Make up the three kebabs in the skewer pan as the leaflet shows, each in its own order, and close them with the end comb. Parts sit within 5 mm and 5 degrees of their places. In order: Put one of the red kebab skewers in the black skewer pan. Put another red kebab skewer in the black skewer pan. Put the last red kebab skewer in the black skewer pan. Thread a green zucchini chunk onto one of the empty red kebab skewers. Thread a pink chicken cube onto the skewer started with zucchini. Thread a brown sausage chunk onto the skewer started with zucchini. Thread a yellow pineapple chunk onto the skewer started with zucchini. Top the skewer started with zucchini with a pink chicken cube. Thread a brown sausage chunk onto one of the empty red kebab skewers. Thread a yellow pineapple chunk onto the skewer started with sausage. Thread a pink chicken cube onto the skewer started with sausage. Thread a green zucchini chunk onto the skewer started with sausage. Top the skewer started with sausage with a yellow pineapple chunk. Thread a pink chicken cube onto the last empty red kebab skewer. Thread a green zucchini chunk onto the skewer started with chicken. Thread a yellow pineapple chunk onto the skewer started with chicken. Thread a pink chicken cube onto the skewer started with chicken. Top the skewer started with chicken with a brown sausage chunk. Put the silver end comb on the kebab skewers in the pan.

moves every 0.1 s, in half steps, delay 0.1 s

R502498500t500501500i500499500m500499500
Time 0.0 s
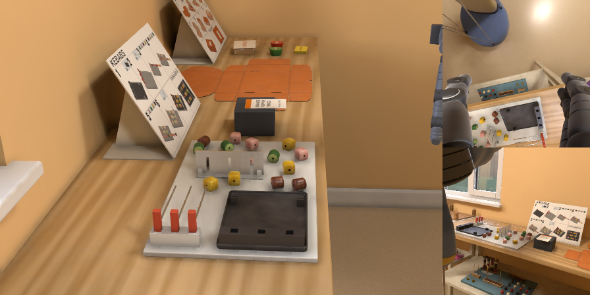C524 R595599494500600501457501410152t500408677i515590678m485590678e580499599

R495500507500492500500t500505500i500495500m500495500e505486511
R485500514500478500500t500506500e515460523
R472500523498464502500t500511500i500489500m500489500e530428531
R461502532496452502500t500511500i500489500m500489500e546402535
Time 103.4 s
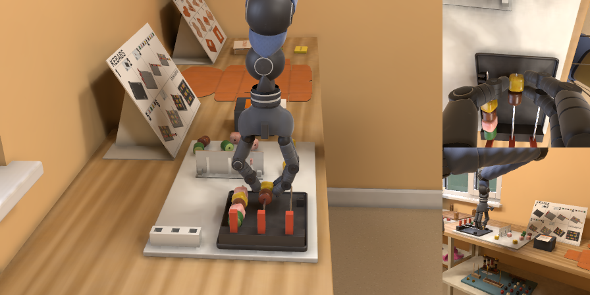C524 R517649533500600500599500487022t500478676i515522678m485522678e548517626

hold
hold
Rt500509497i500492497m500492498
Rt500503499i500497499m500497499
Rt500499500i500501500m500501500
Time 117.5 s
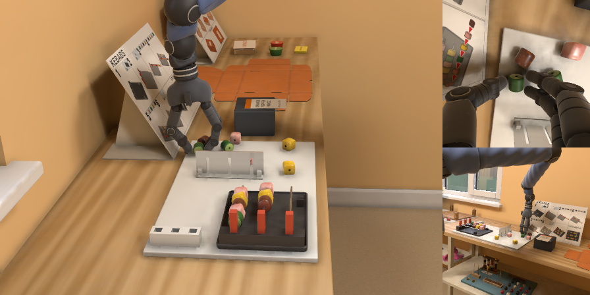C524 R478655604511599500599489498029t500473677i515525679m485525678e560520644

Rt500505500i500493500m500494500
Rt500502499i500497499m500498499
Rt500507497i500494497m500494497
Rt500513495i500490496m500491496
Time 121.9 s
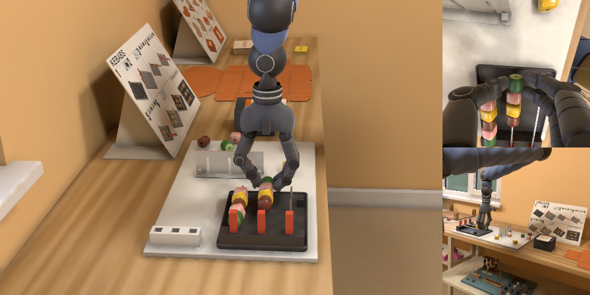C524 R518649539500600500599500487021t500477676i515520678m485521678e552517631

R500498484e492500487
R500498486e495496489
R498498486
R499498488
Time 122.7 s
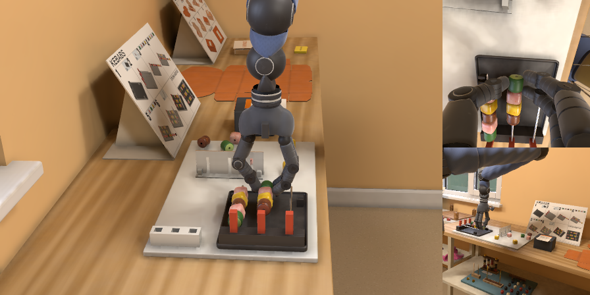C524 R517649534500600500599500487021t500477676i515521678m485521678e549516627

hold
R502498496
hold
hold
hold
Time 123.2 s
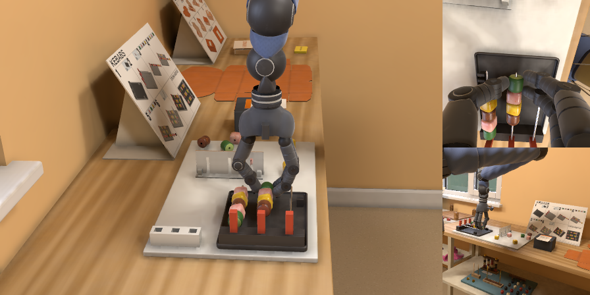C524 R517649533500600500599500487021t500477676i515521678m485521678e548517626

Rt500508497i500494498m500494498
Rt500501500i500499500m500499500
Rt500499500i500501500m500501500
Rt500498500i500503500m500503500
Rt500497500i500504500m500504500
Rt500497500
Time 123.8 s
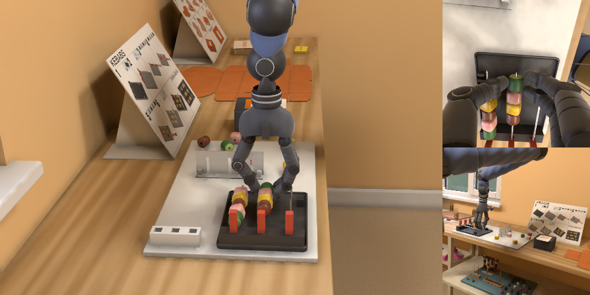C524 R517649533500600500599500487025t500475677i515522679m485523678e548517626

Ri500504500m500503500
Rt500499500
R500490498
R500472498
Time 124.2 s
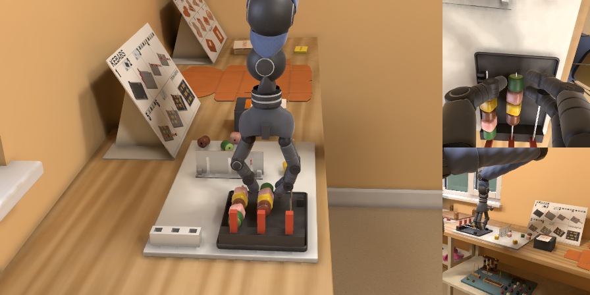C524 R517649533500600500599500487032t500472677i515527679m485527678e548517626

R507462509500498500500t500497500i500502499m500502500
R521468540500494504500
R530482567501492508500t500497500i500503500m500503500
R536490580501492508500t500498500i500502500e555488572
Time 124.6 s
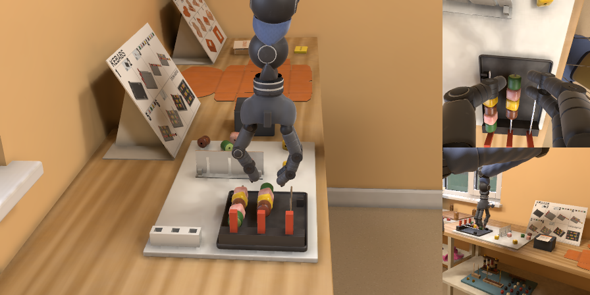C524 R519643537498600500599502489036t500470677i515528678m485528678e553512630

R538496580501492508500e559488574
R537498580501492508500
R535500578501492508500
R533504575501494508500
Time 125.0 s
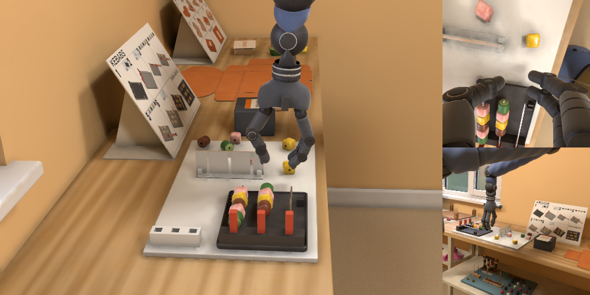C524 R526642555492600500600508496039t500468677i515530678m485530678e566510647

R530512565503494506500e557510562
R521518544502494504500e537516540
R511516523e521516526
R505510507500500502500e512510513
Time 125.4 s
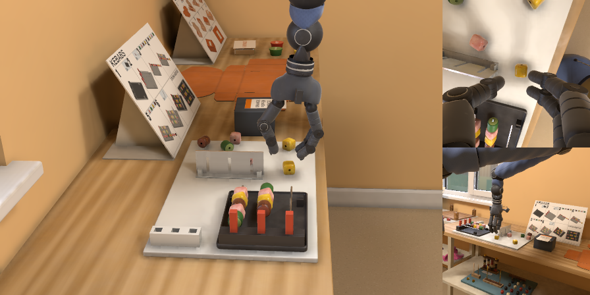C524 R532645570487599500599513501039t500468677i515530678m485530678e577512660

Re507504507
hold
hold
R502516498
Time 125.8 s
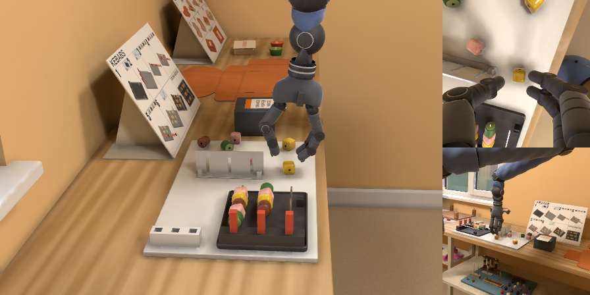C524 R533646571486599500599514501039t500468677i515530678m485530678e579513661

R502534500
R502538500
R502530500
R502516498
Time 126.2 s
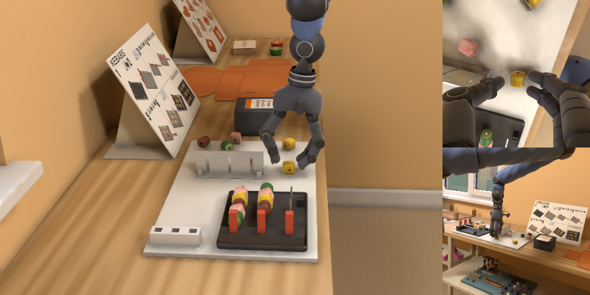C524 R533652571486599499599514501039t500468677i515530678m485530678e577517662

hold
hold
Rt500504500i500496500m500495500
Rt500505500i500495500
